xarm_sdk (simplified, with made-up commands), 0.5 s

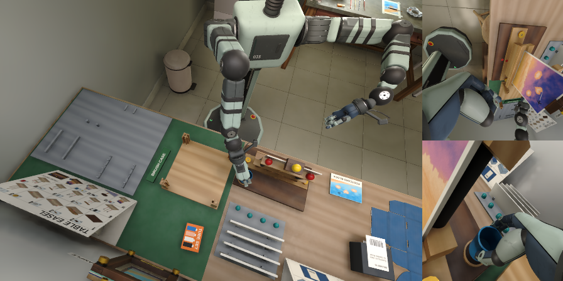R 595 -120 84, 0 30 -95, 100 3 1, 43, tips 13 11 104, 19 66 105, 5 67 105, -8 37 47. L 479 189 282, 40 -92 -2, 24 9 97, 0, tips 18 -37 68, 14 -40 105, 5 -37 63, -8 -34 56. Base. Camera 806 -331 962, -41 7 -91, 11 99 3
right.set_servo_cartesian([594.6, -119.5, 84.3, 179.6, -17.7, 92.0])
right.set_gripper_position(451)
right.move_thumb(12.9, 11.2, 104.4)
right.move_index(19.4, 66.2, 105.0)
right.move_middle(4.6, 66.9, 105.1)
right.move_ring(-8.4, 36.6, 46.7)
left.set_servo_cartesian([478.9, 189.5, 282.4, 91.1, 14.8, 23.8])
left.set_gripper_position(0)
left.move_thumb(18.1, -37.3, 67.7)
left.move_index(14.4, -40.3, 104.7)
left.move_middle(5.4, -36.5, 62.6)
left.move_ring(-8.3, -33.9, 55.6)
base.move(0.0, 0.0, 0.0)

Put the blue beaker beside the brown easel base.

right.set_servo_cartesian([594.0, -119.4, 78.7, 179.4, -18.3, 92.5])
right.set_gripper_position(297)
right.move_thumb(12.9, 26.2, 102.4)
right.move_index(18.8, 58.5, 104.0)
right.move_middle(5.6, 59.9, 103.1)
right.move_ring(-8.4, 36.2, 46.7)
left.set_servo_cartesian([479.0, 189.2, 282.4, 91.2, 14.8, 23.9])
left.move_thumb(18.1, -37.5, 67.7)
left.move_index(14.4, -40.0, 104.6)
left.move_middle(5.4, -36.5, 62.5)
left.move_ring(-8.1, -33.7, 56.3)
base.move(0.1, -0.1, 0.0)
